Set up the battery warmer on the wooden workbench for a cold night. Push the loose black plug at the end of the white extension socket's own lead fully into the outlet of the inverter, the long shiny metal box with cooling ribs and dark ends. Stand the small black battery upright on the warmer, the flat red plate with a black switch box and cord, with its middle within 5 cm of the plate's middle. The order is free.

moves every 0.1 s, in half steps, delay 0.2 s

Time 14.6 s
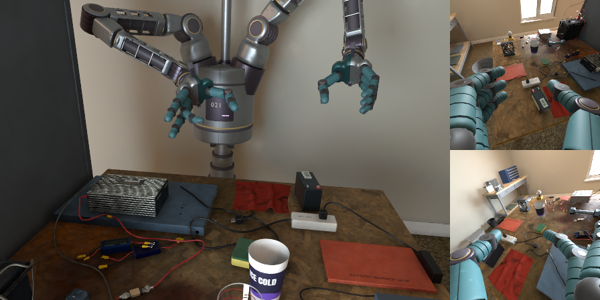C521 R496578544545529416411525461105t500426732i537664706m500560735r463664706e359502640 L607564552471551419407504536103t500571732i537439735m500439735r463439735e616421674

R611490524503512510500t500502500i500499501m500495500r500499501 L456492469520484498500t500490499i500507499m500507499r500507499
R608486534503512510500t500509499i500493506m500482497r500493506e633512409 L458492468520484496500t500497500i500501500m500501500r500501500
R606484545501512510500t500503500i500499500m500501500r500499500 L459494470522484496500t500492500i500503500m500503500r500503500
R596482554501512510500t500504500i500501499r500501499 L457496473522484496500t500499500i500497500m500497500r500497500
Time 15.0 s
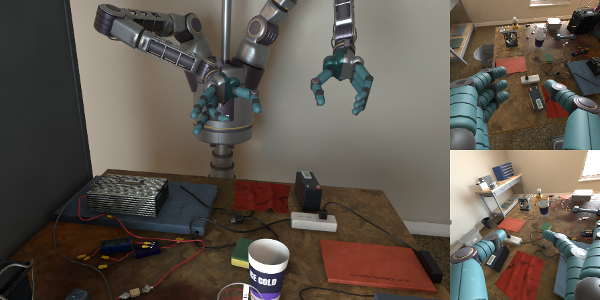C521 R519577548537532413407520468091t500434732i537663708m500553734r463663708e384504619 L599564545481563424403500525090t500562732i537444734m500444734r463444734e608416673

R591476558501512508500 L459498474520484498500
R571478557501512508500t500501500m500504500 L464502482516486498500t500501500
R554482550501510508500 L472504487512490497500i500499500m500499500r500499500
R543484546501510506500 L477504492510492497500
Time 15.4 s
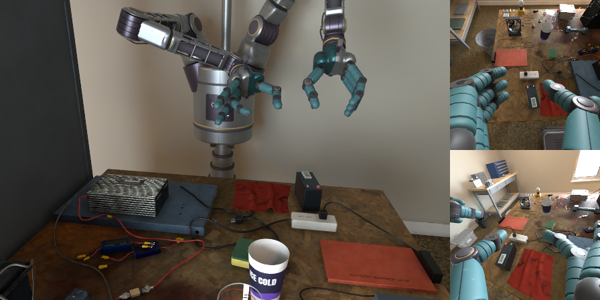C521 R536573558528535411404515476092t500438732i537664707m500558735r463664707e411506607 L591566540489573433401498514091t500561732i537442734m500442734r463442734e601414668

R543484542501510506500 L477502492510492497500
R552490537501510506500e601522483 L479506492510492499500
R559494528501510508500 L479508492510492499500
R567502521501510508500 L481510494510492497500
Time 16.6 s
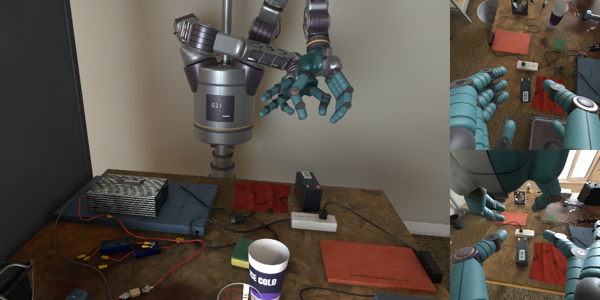C521 R579579565499540408400499500092t500438732i537664707m500559734r463664707e478517606 L581574537500585447400499499091t500561732i537441734m500441734r463441734e578411652

R496496500500496498500
hold
hold
hold
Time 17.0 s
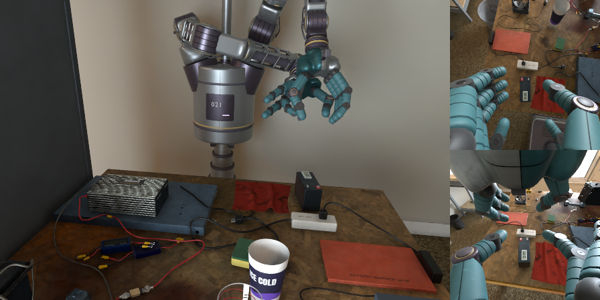C521 R580580564501539408400500499092t500438732i537664707m500559734r463664707e478517606 L581574537501585447400500499091t500561732i537441734m500441734r463441734e576411651

R498492502 L496494502
R496492502 L494492505
hold
hold
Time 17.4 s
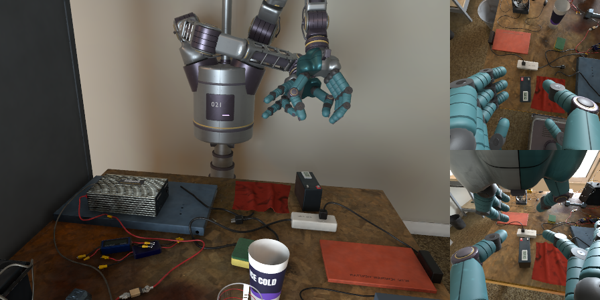C521 R580579564501539408400500499092t500438732i537664707m500559734r463664707e478517605 L581574537501585447400500499091t500561732i537441734m500441734r463441734e576410651

L498496502
hold
R498498502e502504500 L498500502e506512497
R498506502e502512500 L498506502e506520497
R498518504e502524500 L498518504e504528496
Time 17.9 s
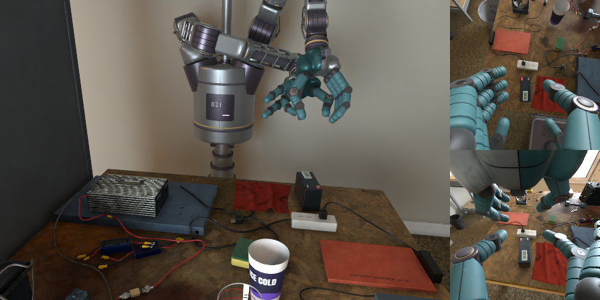C521 R580579564501539408400500499092t500438732i537664707m500559734r463664707e478517605 L581573537501585447400500499091t500561732i537441734m500441734r463441734e576411652

R498528502e502534500 L498528502e503536494
R498538502e502544500 L496540502e503546492
R498548502e502552500 L496548502e503552490
R498552502e502554502 L498550502e502554486
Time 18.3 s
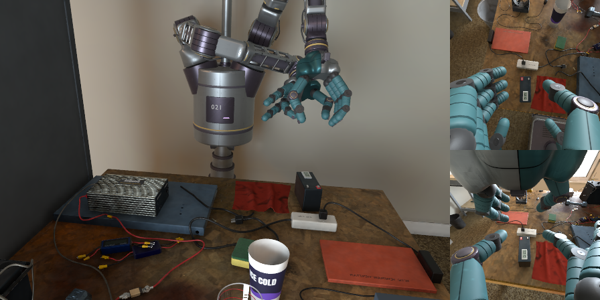C521 R580584564501540408400500499092t500438732i537664707m500559734r463664707e478523605 L581579537501585447400500499091t500561732i537441734m500441734r463441734e576417652

R498548502e502550502 L498546504e503550490
R498540502e502546500 L498540504e503548494
R498538504e500544500 L496538504e503548494
R496536504e500544500 L496536502e503548494
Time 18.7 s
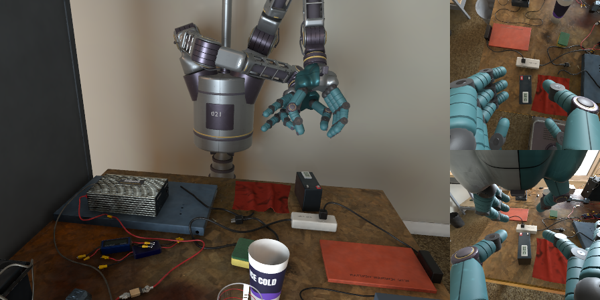C521 R580595564501539408400500499092t500438732i537664707m500559734r463664707e478533606 L581590537501585447400500499091t500561732i537441734m500441734r463441734e576427651

R496538502e500544500 L496538502e503548494
R498540500e500546500 L498540502e503550494
R498544502e502548500 L498542502e503550492
R498540502e502546500 L498538502e503548494
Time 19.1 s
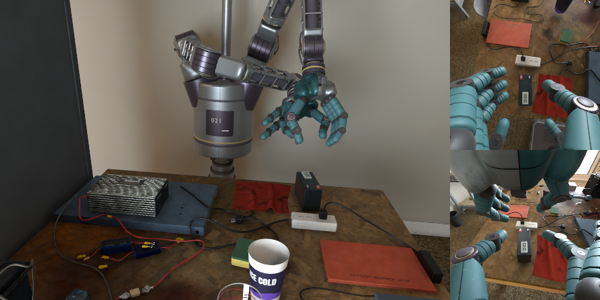C521 R580604564501539408400500499092t500438732i537664707m500559734r463664707e478542605 L581598537501585447400500499091t500561732i537441734m500441734r463441734e576436651

R498536502e500544500 L498536502e504546496
R498534502e500544500 L498536502e504548496
R498540502e500548500 L498540502e503550494
R498542502e502548500 L496540502e503550494
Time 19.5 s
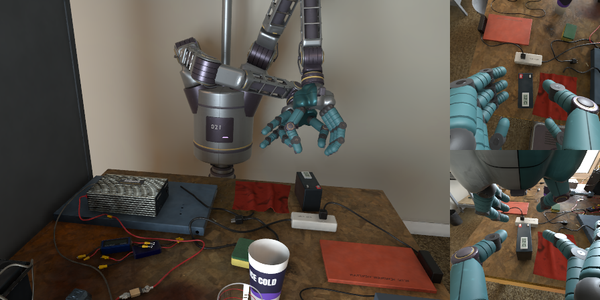C521 R580613564501539408400500499092t500438732i537664707m500559734r463664707e478551605 L581607537501585447400500499091t500561732i537441734m500441734r463441734e576445651

R498542502e502546500 L496540502e503548494
R498538502e502544500 L498538502e503548494
R498540502e500546500 L498540504e503548494
R498538502e500546500 L498538502e504548496
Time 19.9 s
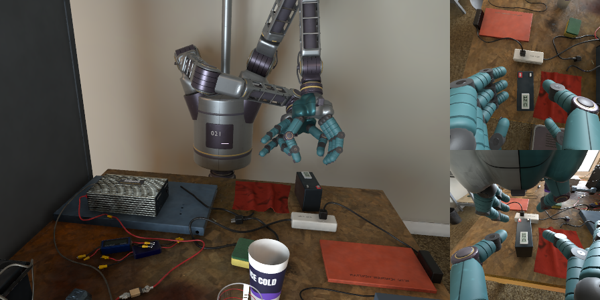C521 R580621564501539408400500499092t500438732i537664707m500559734r463664707e478558605 L581615537501585447400500499091t500561732i537441734m500441734r463441734e576452651

R498534502e500544500 L498534502e504546498
R498526502e500538500 L498526502e504542504
R498516502e500528500 L498516502e504530502
hold
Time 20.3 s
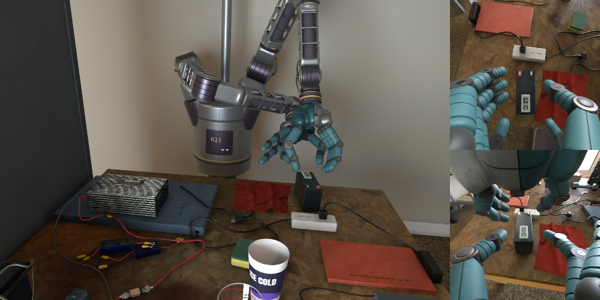C521 R580629564501539408400500499092t500438732i537664707m500559734r463664707e478567605 L581624537501585447400500499091t500561732i537441734m500441734r463441734e576461651

hold
hold
hold
hold
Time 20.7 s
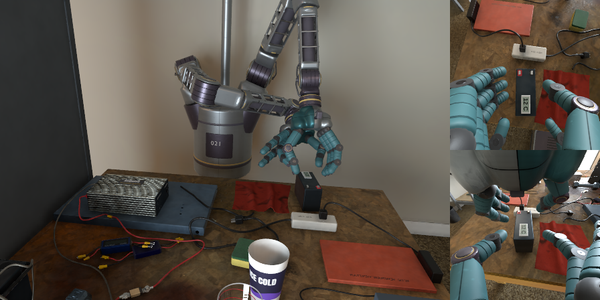C521 R580632564501539408400500499092t500438732i537664707m500559734r463664707e478570605 L581626537501585447400500499091t500561732i537441734m500441734r463441734e576464652

R500504498t500503500m500497500 L498506502t500497500i500503500m500503500r500503500
R499512492m500495500 L498516500i500502500m500502500r500502500
R500524484t500512498i500494506m500482497r500494506 L498534496500498500500t500487499i500506500m500506500r500506500
R500530478500498500500t500501500i500501500m500499500r500501500 L497548490t500498500i500501500m500501500r500501500
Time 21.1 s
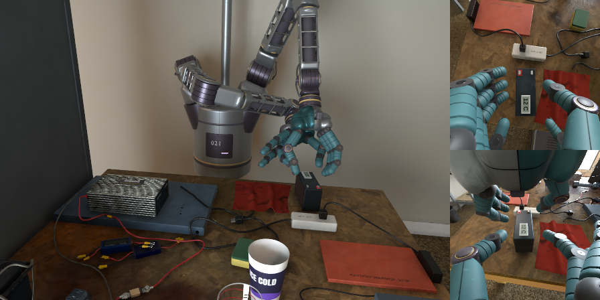C521 R580632564501539408400500499092t500438732i537664707m500558734r463664707e478570605 L581627537501585447400500499091t500561732i537442734m500442734r463442734e576464651

R499536476t500512499i500496504m500486498r500496504 L497558490t500489498i500507499m500507499r500507499e477536436
R498536480t500497501i500503497m500508502r500503497 L497558492t500504500i500500501m500500501r500500501e469538435
R498534486 L496552496498498500500i500499500m500499500r500499500e465536439
R499528490 L498542498t500506501e466532447
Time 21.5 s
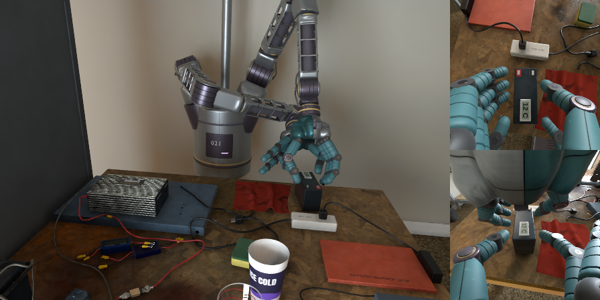C521 R580640559501539408400500498071t500447731i537662709m500546733r463661709e478574605 L581638534501585448400500498077t500552731i537447734m500447734r463447734e573471640

R499520494500498498500i500505496r500505495 L498526500i500499500m500499500r500499500e476522462
R498512498t500499500m500501500r500505495 L498514502e485516475
R498504504500498500500i500503497 Le493510487
R498498504r500505495
